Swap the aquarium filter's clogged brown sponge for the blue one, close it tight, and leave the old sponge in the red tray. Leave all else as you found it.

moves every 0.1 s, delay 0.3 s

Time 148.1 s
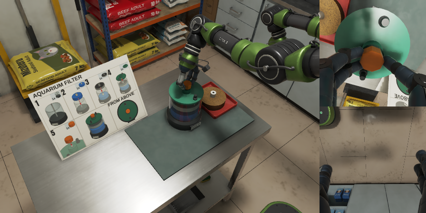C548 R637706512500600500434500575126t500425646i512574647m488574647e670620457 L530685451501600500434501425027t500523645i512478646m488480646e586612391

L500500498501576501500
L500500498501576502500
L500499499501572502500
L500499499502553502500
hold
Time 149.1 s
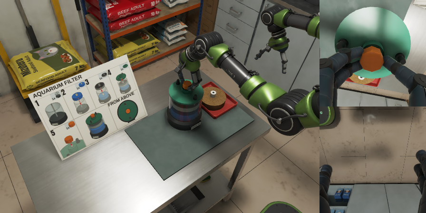C548 R637706512500600500434500575126t500425646i512574647m488574647e670620457 L530685451500600500428500569026t500522645i512478646m488480646e594634368

L500499497500499500500t500498500i500503500m500501500
L501499496500497500500t500501500i500499500m500499500
L501499496499492500500t500502500i500498500m500498500
L501499497498483498500t500503500i500497500m500497500
L500498498496464494500t500503500i500495500m500495500
L500498499495445490500t500505500i500495500m500494500
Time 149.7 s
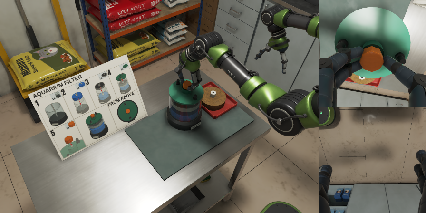C548 R637706513500600500434500575126t500425646i512574647m488574647e670620457 L530685451500600500428500569028t500523645i512477647m488479646e594634368

L499497499496432488500t500505500i500496500m500495500
L498496500498425489500t500503500
L498496499499423492500
L499497498500422496500m500499500
L500497498499422499500
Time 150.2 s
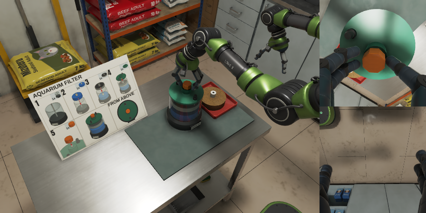C548 R637706512500600500434500575126t500425646i512574647m488574647e670620457 L531685450511599498404511525041t500530645i512472647m488472646e591629375

L500498497499422500500
L500498498499422501500
L500498497499422501500
L501498497499422500500
L501498497499422500500
